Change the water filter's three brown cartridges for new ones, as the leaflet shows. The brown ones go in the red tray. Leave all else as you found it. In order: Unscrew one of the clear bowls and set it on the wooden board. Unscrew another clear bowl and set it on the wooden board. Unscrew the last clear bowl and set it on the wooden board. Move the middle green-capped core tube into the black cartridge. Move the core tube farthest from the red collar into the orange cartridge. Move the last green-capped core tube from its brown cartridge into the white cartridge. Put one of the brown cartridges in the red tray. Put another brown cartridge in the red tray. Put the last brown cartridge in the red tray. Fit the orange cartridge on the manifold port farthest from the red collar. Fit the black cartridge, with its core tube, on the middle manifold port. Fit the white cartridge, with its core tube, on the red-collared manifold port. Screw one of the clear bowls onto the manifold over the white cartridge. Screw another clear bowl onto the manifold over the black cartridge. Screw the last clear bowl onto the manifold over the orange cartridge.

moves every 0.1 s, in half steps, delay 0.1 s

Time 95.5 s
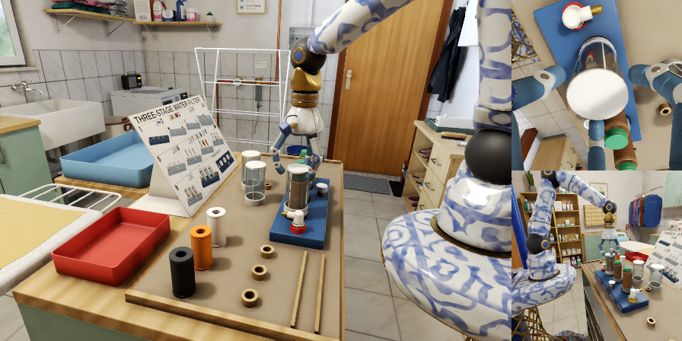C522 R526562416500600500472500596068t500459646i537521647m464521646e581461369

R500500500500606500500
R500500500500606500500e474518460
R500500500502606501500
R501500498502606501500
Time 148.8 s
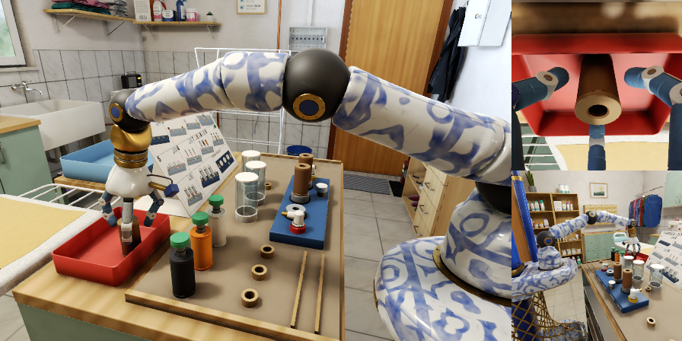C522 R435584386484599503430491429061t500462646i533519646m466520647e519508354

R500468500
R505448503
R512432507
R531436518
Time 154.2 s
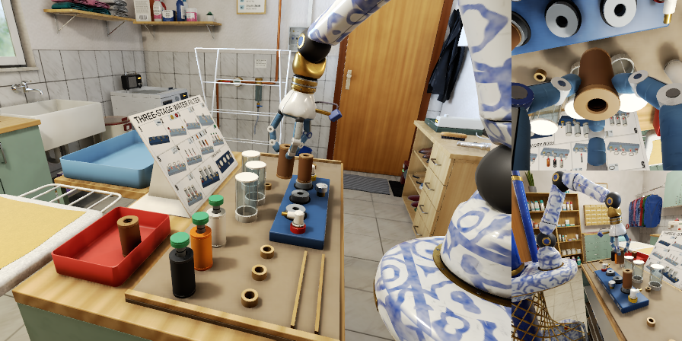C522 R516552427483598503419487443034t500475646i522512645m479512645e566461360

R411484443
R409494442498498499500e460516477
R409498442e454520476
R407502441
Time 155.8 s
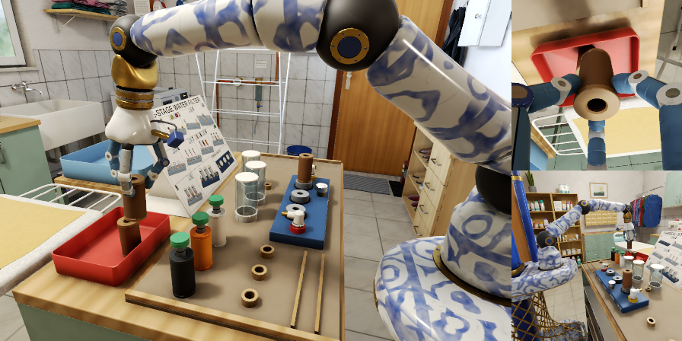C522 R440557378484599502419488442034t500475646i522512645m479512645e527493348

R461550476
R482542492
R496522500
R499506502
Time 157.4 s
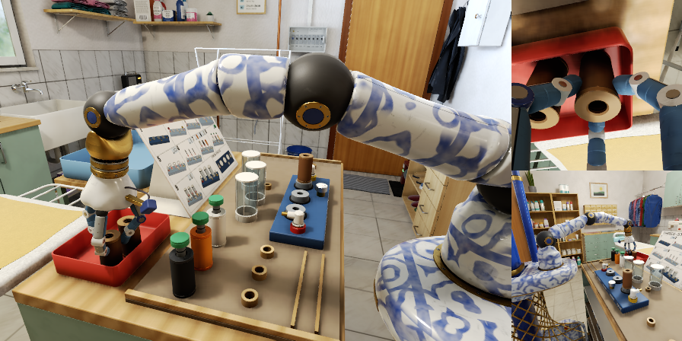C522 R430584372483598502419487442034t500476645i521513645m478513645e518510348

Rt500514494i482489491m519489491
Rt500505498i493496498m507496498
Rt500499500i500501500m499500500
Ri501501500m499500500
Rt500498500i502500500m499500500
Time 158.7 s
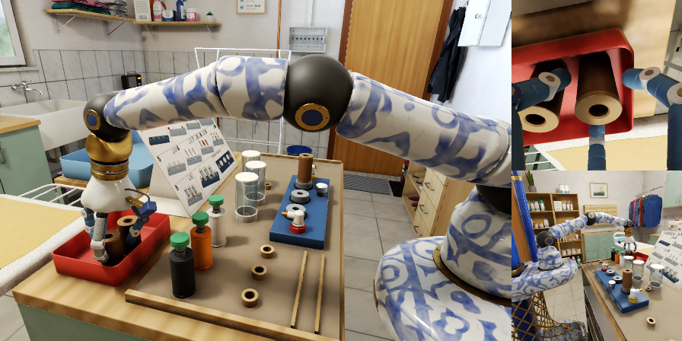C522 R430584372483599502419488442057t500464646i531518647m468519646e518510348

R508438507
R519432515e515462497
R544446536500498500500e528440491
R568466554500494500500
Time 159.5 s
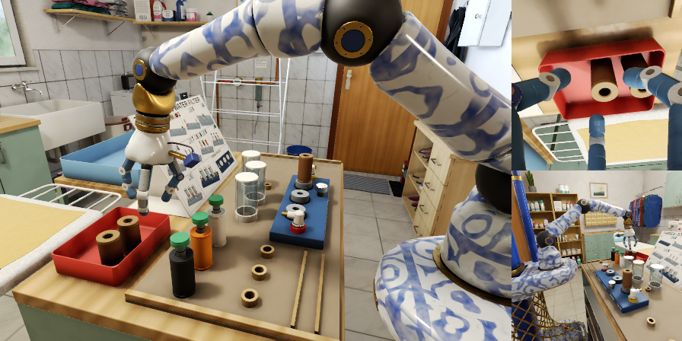C522 R451566388482598502423488437058t500464646i532518647m468519647e533484350

R586486571502494497500
R587488570502492497500
R587492570504492497500e537468521
R587494570504492497500e535472520
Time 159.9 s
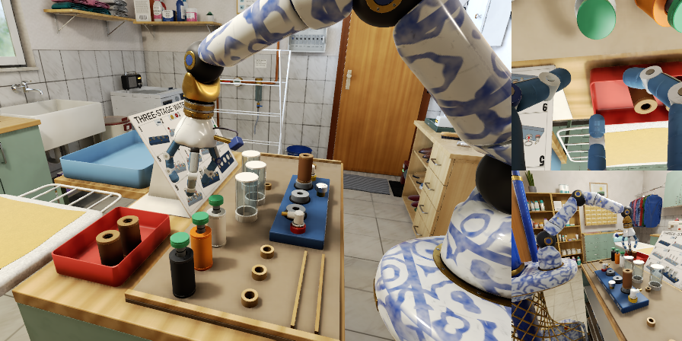C522 R470563404483599503426489433058t500464646i532518647m468519647e542475355

R587494570502492497500e535474527
R589494571501494498500e533478530
R587494570501494498500
R585494569502492497500
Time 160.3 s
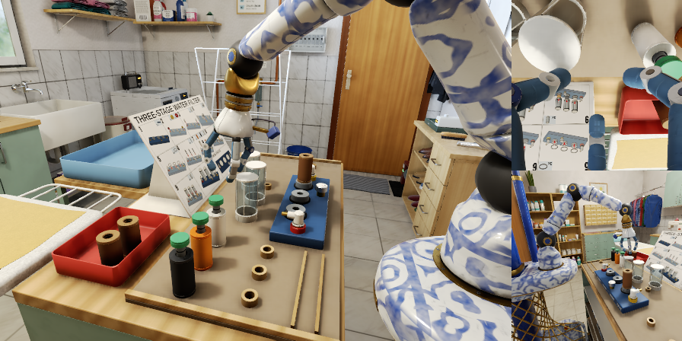C522 R489562419483599503430490429058t500464646i532518647m468519647e550470361

R585494569502492497500
R587494570501494498500
R587494570503494499500
R587494570503492499500
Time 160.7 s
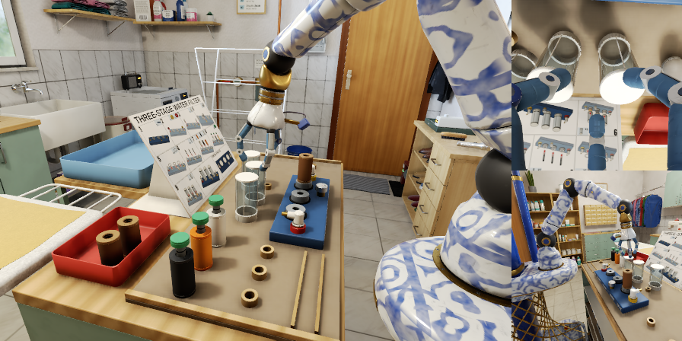C522 R507561434484599503434492425058t500464646i532518647m468519647e557467369

R587494570501492498500e516500532
R587494570502492497500
R582494567504492497500
R579494563503494499500
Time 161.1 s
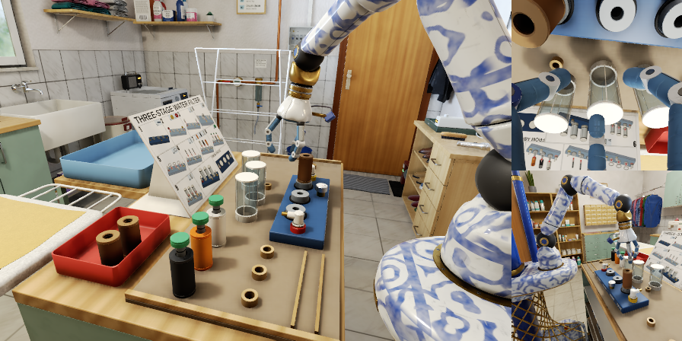C522 R526560449485599504439494421058t500464646i532518647m468519647e561467377

R562496549501494498500
R541498532501494498500
R519498515503496499500
R506498506
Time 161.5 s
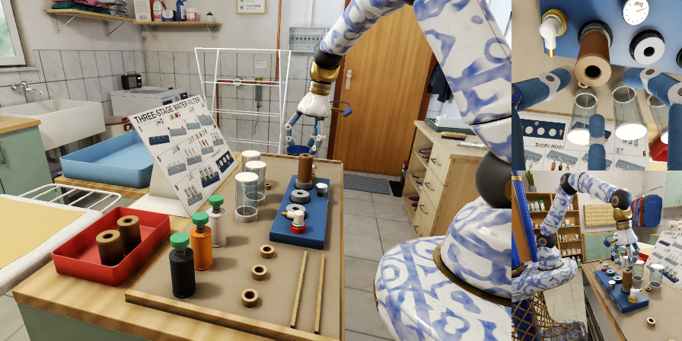C522 R538559459485599504443495418058t500464646i532518647m468519647e563468382

hold
hold
R501514498t500497500i502501500m498501500
R501526498
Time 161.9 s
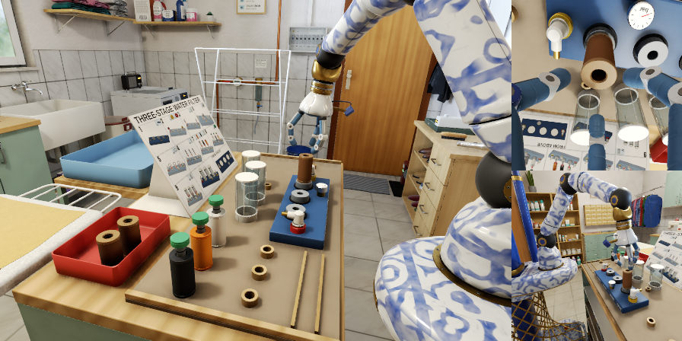C522 R538559459485599505443496418058t500464646i532518647m468519647e563468382

R500536500
R501540498
R503536499
R500526500500500500500
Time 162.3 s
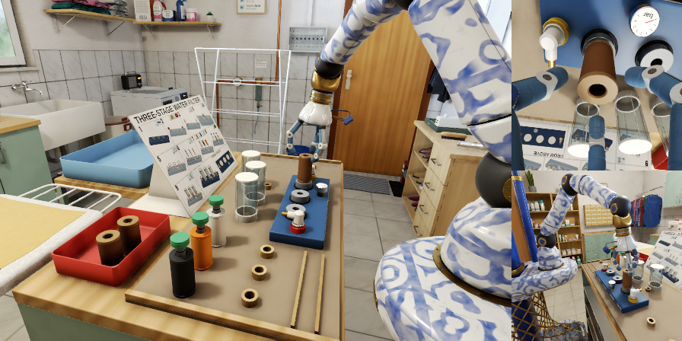C522 R538567459485599505443495418062t500461646i533519647m466520647e561470384

R500514500
R500506500
hold
hold
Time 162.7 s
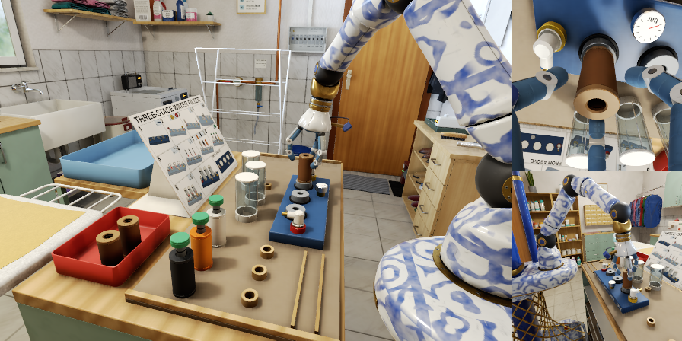C522 R538570459485599505443495418062t500461646i534519647m466520647e561471385

Rt500502500i498499500m502499500
Rt500508500i493496500m507496500
Rt500511500i490494500m510494500
Rt500511500i490494500m510494500
Rt500501500i497498499m503498499
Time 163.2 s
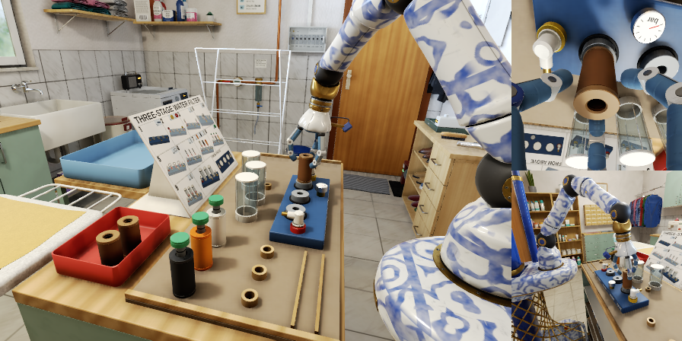C522 R538570459485599505443495418050t500468646i528516647m472517647e561471385

Rt500508498i488493496m511493496
Rt500503500i499500500m503498500
Rt500505499i493496498m507496498
Rt500512495i484491492m516491492
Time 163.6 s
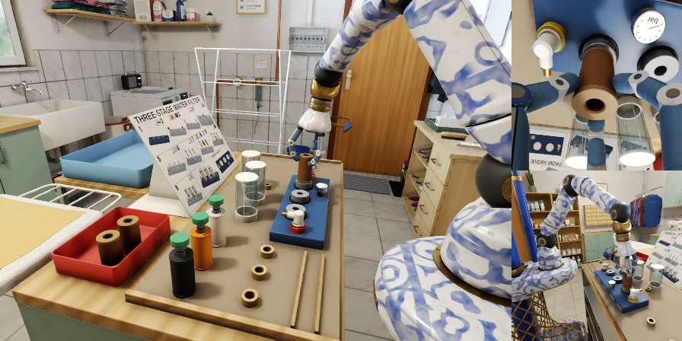C522 R538570459485599505443495418037t500473646i523513646m477513646e561471385

Rt500519491i474485485m526485485
R500496500i476486486m524486486
R498478499
R493456496m524487487e501490482
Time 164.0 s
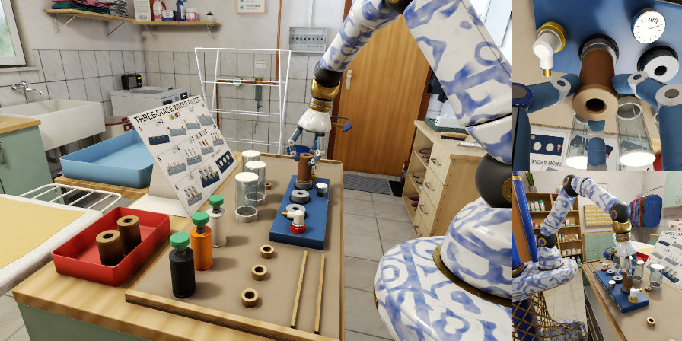C522 R538570459485599505443495418034t500474646i521512645m479512645e561470384

R471442482
R442438468
R427440459
R418446454
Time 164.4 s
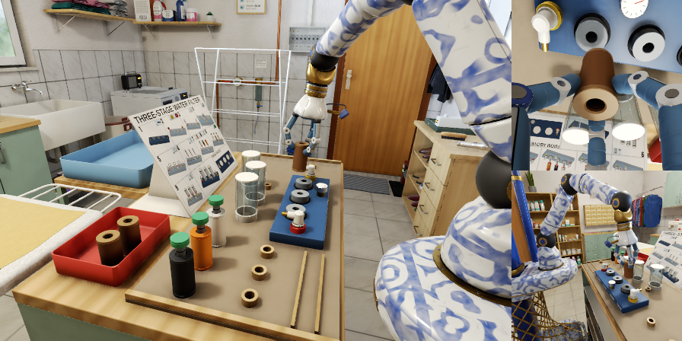C522 R530557454485599505443496418034t500475645i521512645m479512645e561467377

R411458450
R408470448
R404486446
R404496446
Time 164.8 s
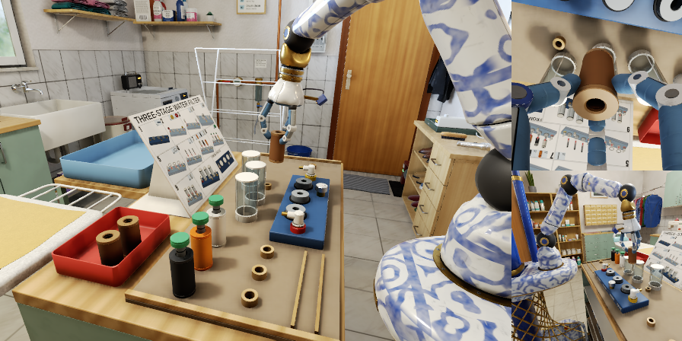C522 R511549443486599505443496418034t500475645i521512645m479512645e557467371

R404500446
R405500444e457522478
R403502443
R405506444
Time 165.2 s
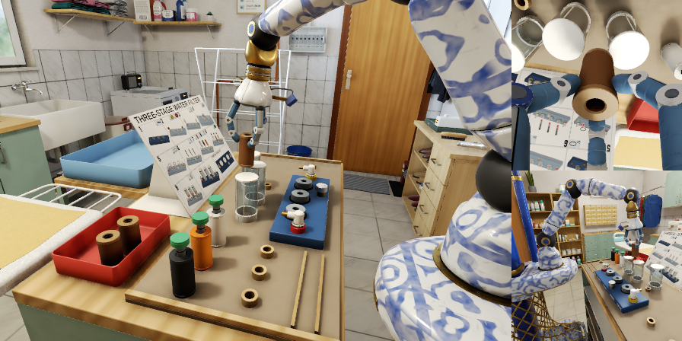C522 R490549431486599505443496418034t500475645i521512645m479512645e548472366

R406516447
R408526448
R408534448500498500500
R412540448
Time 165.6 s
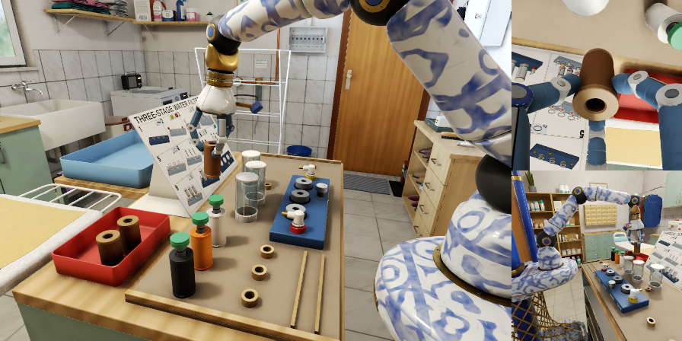C522 R470553419486599505443496418034t500475645i521512645m479513645e538481364

R414544449
R413542451
R415540452
R420538455
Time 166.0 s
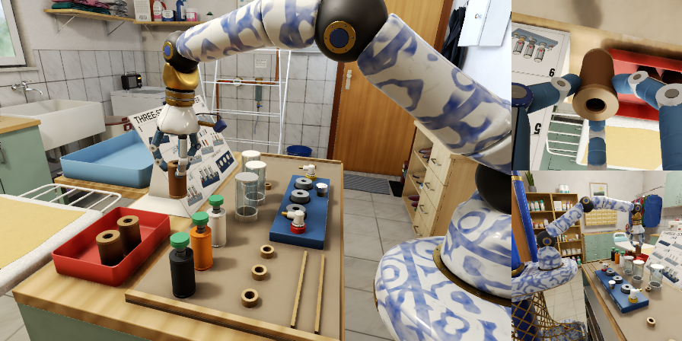C522 R451562408487599505443496418034t500475645i521512645m479513645e527495363

R437530465
R458522476
R480510491
R494502499499500502500
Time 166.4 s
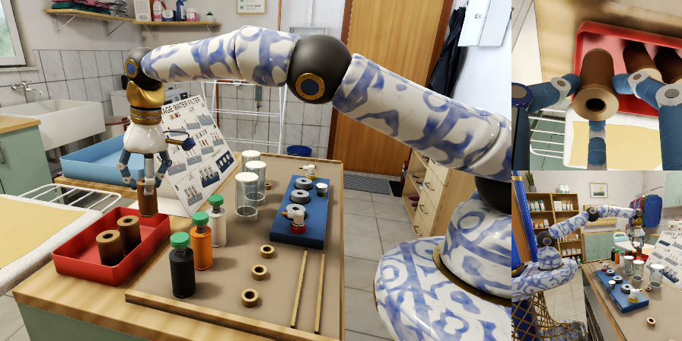C522 R439568401487599505443496418034t500475645i521512645m479513645e521506365

hold
hold
R502520501
R501544503501500503500
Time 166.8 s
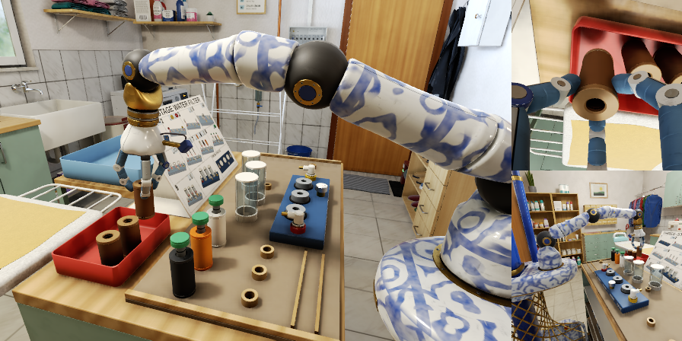C522 R438569401486599504443496418034t500475645i521512645m479513645e521506365

R499558502e493510484
R500560500
R500548500
R502532501
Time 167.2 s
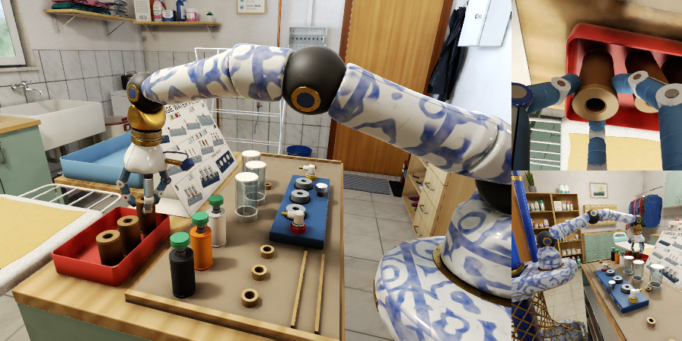C522 R438581401485599504443495418034t500475645i521512645m479513645e520509363

R503516499
hold
R500508500
hold
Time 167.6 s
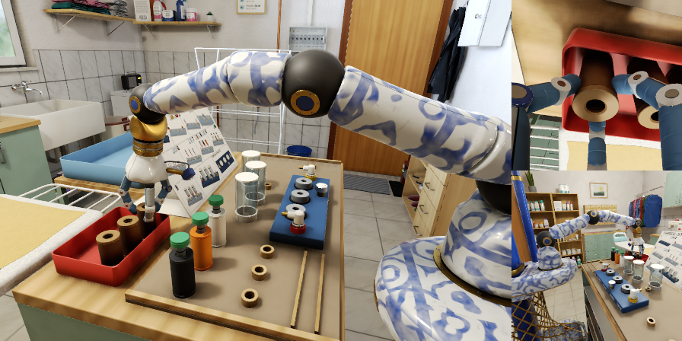C522 R438583401484599505443495418034t500475645i521512645m479513645e520509362

hold
Rt500514495i482489491m518489491
Rt500505499i493496498m507496498
Rt500499500i501500500m500500501
Rt500499500i501500500m500501500
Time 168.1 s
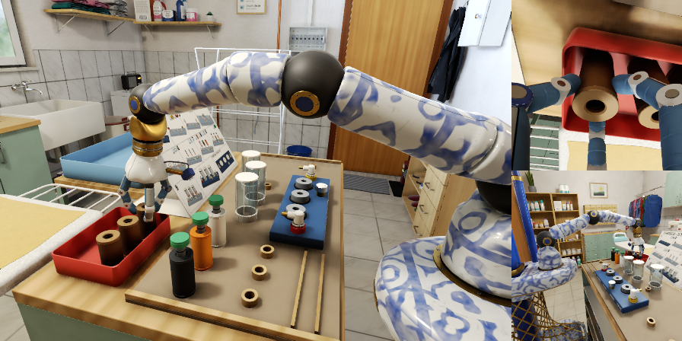C522 R438584401485599505443495418035t500474646i521513645m477513646e520509362

Rt500498500i502500500m500501500
Rt500498500i502501500m499501499
Rt500494500i506504500m495502499
Rt500491501i509505501m491505500
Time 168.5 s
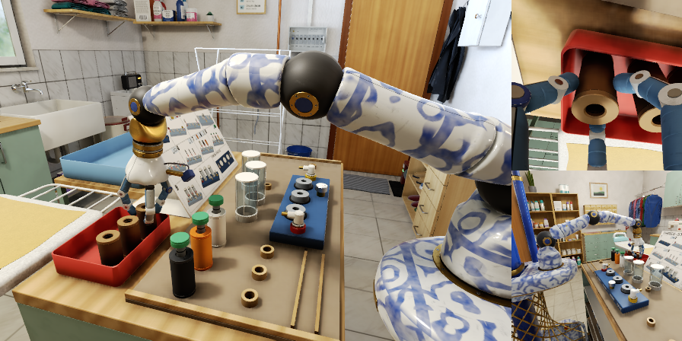C522 R438585401485599505443495418040t500471646i523514645m476515646e519509362

Rm492504501
Ri505503501
Rt500498500
Ri502501500
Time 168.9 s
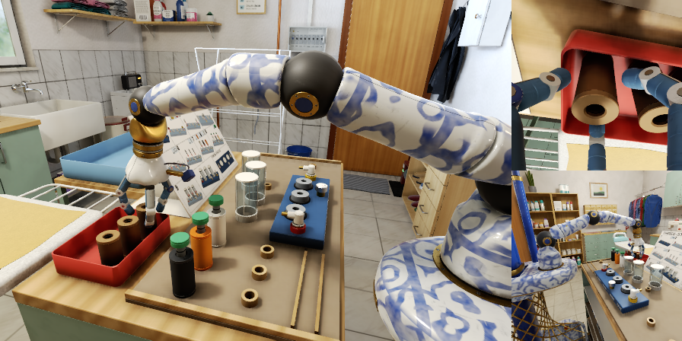C522 R438585401485599505443495418058t500463647i532519647m468519647e519509362

R500496500
R500480500
R501462498
R505442496
R508430486
